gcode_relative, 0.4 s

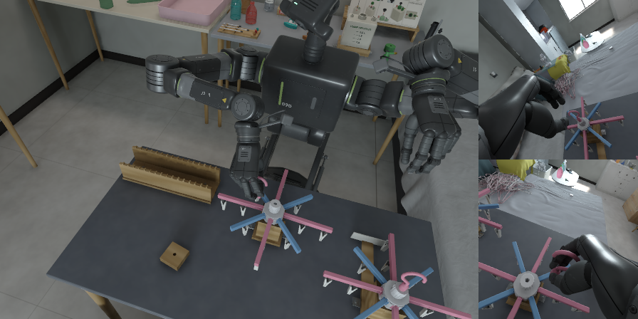R 510 4 211, -2 34 -94, 100 6 0, 6, tips 16 35 124, 24 54 125, 6 58 126, -10 43 56, -22 42 51. L 466 298 420, 34 7 -94, -87 -37 -34, 23, tips 15 -27 125, 24 -65 126, 7 -66 125, -10 -40 66, -22 -39 59. Base. Camera 1001 114 861, -64 -23 -73, -39 92 6

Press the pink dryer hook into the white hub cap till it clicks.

T1 G91 G1 X-12.9 Y13.5 Z-13.2 A0.1 B0.1 C0.3 S0.0
T1 M100 (index) 0.5 1.7 0.8
T2 G91 G1 X0.3 Y0.0 Z-0.1 A0.0 B0.0 C0.0 S23.7
